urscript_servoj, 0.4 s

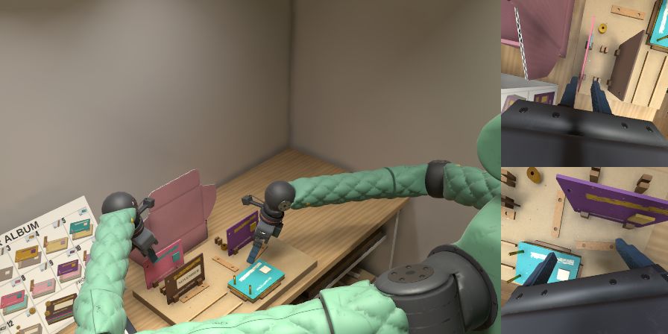R joints 68 17 -81 97 -122 77 34, 765 165 896, 24 24 -94, 70 -72 0, 110. L joints 65 66 -67 93 -87 75 -50, 814 481 967, 14 -31 -94, -95 -30 -4, 26. Torso joints 717. Camera -368 818 1942, 75 -42 -51, -50 -87 -2
servoj([1.1814, 0.3011, -1.4109, 1.6954, -2.1354, 1.3509, 0.5908]) # right
rq_move(0) # right
servoj([1.1416, 1.1490, -1.1763, 1.6242, -1.5159, 1.3070, -0.8658]) # left
rq_move(195) # left
set_torso([0.717])

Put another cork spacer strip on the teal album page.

servoj([1.1708, 0.2957, -1.3973, 1.6736, -2.2042, 1.4030, 0.7950]) # right
